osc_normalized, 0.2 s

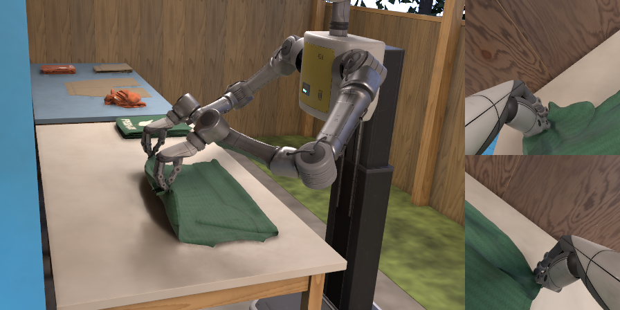R 636 -316 73, 20 0 -98, 98 0 20, 0, tips 17 43 134, 25 54 136, 5 53 136, -11 51 132. L 692 161 134, 17 0 -99, -99 -1 -17, 0, tips 17 -41 135, 26 -54 136, 9 -55 136, -11 -51 132. Base. Camera 1047 1655 749, -34 -89 -32, -94 34 5

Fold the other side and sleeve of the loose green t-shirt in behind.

[-0.001, 0.002, 0.001, 0.000, 0.000, 0.000, 1.00, 0.000, 0.000, 0.000, 0.000, 0.000, 0.000, 0.000, 0.000, 0.000, 0.000, 0.000, 0.000, -0.134, 0.005, 0.036, -0.001, -0.034, 0.001, 1.00, 0.000, 0.000, 0.000, 0.000, 0.000, 0.000, 0.000, 0.000, 0.000, 0.000, 0.000, 0.000, 0.000, 0.000, 0.000]
